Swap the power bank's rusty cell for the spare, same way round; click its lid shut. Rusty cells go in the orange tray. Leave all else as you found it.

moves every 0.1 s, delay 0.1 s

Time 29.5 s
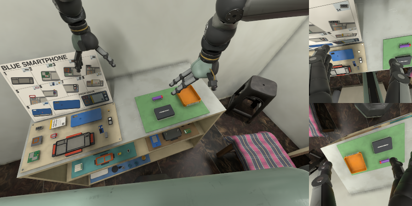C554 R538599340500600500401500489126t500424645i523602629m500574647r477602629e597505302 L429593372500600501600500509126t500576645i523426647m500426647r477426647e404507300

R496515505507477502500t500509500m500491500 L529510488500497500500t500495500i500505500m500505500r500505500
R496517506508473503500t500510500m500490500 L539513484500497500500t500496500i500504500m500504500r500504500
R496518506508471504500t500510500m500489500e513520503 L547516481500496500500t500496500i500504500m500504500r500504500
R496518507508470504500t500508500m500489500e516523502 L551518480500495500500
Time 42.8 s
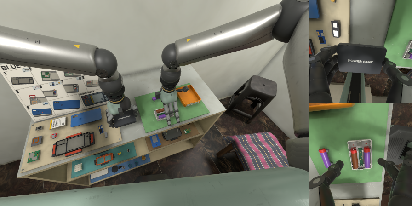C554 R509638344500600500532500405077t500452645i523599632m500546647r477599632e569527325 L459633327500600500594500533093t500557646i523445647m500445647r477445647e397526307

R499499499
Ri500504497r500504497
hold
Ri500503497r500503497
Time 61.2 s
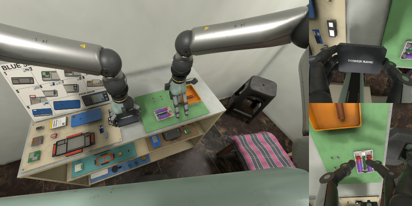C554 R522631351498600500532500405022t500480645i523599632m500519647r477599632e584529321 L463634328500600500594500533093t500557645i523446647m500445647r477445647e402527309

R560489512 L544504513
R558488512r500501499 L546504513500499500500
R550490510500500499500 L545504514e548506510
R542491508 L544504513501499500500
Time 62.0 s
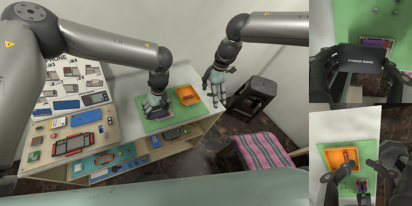C554 R561623359498600499532500405022t500480645i523603629m500519647r477603629e606527306 L499638340499600499593501536093t500557645i523446647m500445647r477445647e437532317

L518509506
L515509505
L509506503
hold
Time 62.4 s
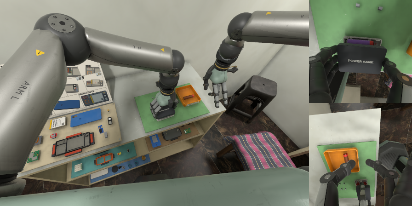C554 R562623360498600499532500405022t500480645i523603629m500519647r477603629e607527306 L508642343499600499593501535093t500557645i523446647m500445647r477445647e447537317

hold
hold
hold
hold
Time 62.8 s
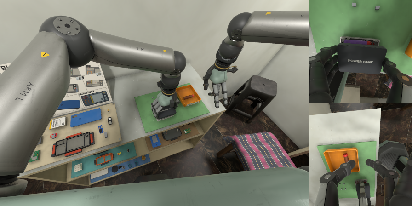C554 R562623360498600499532500405022t500480645i523603629m500519647r477603629e607527306 L509643343499600499594501535093t500557645i523446647m500445647r477445647e448537317

R498498499
hold
hold
R499499499
hold
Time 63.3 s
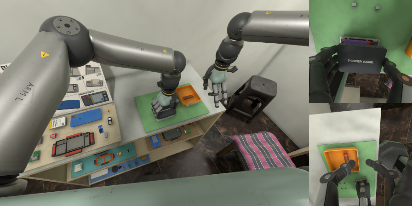C554 R562623360498600499532500405022t500480645i523603629m500519647r477603629e607527306 L509643343499600500594501535093t500557645i523446647m500445647r477445647e448537317

L498500499
L496503501500499500500
L493506503
L494507503
L497507501
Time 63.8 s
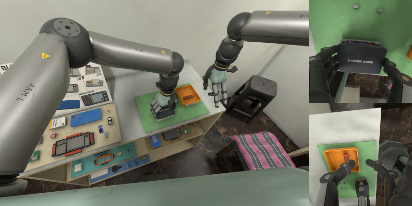C554 R562623360498600499532500405022t500480645i523603629m500519647r477603629e606527306 L507645344499600499593501536093t500557645i523446647m500445647r477445647e447538317

L499506499
L499505498
L499505499
L499505499
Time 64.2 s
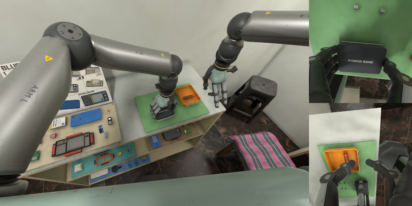C554 R562623360498600499532500405022t500480645i523603629m500519647r477603629e606527306 L507648345499600499593501536093t500557645i523446647m500445647r477445647e447540317

hold
hold
L499503499
L499505499
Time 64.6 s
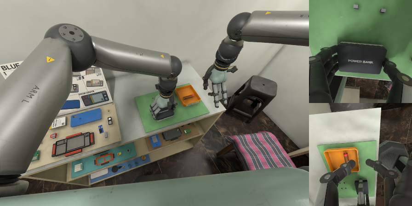C554 R562623360498600499532500405022t500480645i523603629m500519647r477603629e607527306 L507648345499600500593501536093t500557645i523446647m500445647r477445647e447541318

L499506499
L499508499
hold
L499506499
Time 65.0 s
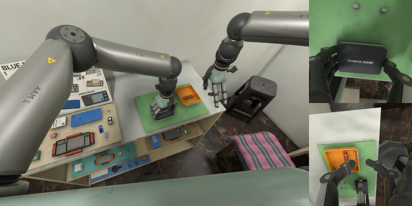C554 R562623360498600499532500405022t500480645i523603629m500519647r477603629e607527307 L507649345499600500593501536093t500557645i523446647m500445647r477445647e448542318

L499504499
L499501499
L499498499
L499496499
L500495499
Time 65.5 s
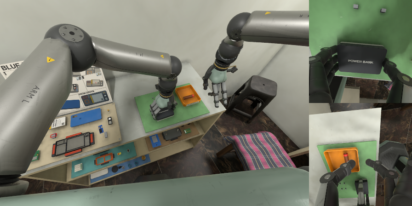C554 R562623360498600499532500405022t500480645i523603629m500519647r477603629e606527306 L507648345499600500593501536093t500557645i523446647m500446647r477445647e447541318

L500494498
hold
hold
hold
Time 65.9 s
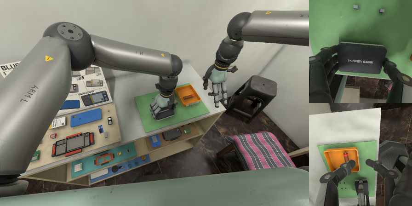C554 R562623360498600499532500405022t500480645i523603629m500519647r477603629e606527306 L507647345499600500593501536093t500557645i523446647m500446647r477445647e447540318

L499502499t500474500i500515500m500515500r500515500
L499504499t500491501i500505501m500505501r500505501
L499503499t500501500i500499500m500499500r500499500
hold
Li500499500m500499500r500499500
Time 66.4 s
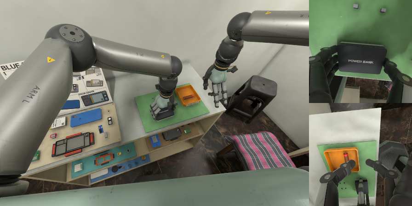C554 R562623360498600499532500405022t500480645i523603629m500519647r477603629e606527306 L507649345499600499593501536096t500558645i523445647m500445647r477444647e447541318

Lt500501500i500499500m500499500
Lt500502500i500497500m500497500r500497500
Lt500507500i500494500m500494500r500493500
Lt500508500i500493500m500493500r500493500
L499498499t500505500i500495500m500495500
L499489499t500501500m500498500r500499500
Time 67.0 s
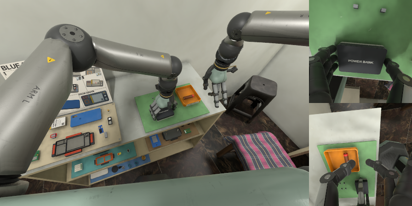C554 R562623360498600499532500405022t500480645i523603629m500519647r477603629e606527306 L507649345499600499593501536108t500564645i523439647m500438647r477438647e447541318

L499479498
L498474497
L495472495
L489470490
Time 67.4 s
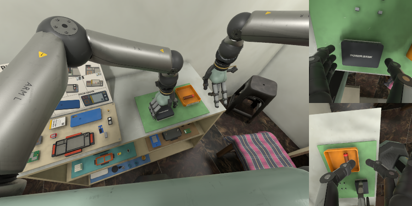C554 R562623360498600499532500405022t500480645i523603629m500519647r477603629e606527306 L507642344499600500593501536111t500566645i523436647m500436647r477437647e446537317

L482469485
L478469482
L478471482
L482477485
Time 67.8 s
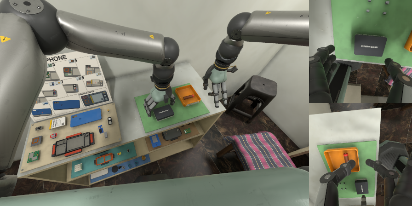C554 R562623360498600499532500405022t500480645i523603629m500519647r477603629e606527306 L500629339499600500593501536111t500566645i523436647m500436647r477437647e436528316

L487483489
L494491494
L498497497
hold
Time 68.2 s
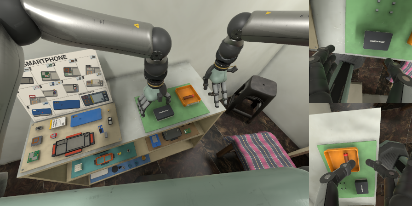C554 R562623360498600499532500405022t500480645i523603629m500519647r477603629e607527306 L495621335499600500593501536111t500566645i523436647m500436647r477437647e429523314

hold
hold
L499499499
hold
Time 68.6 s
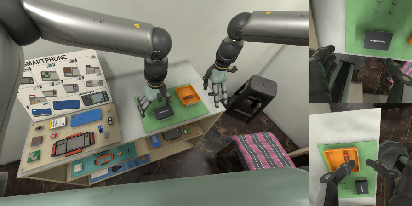C554 R562623360498600499532500405022t500480645i523603629m500519647r477603629e607527306 L495621334499600500593501536111t500566645i523436647m500436647r477437647e429523314

hold
hold
hold
hold
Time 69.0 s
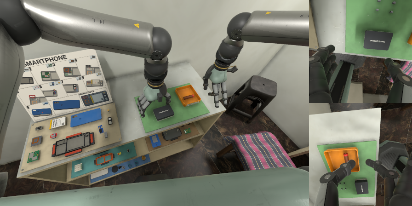C554 R562623360498600499532500405022t500480645i523603629m500519647r477603629e607527306 L495621334499600499593501536111t500566645i523436647m500436647r477437647e429523314

done
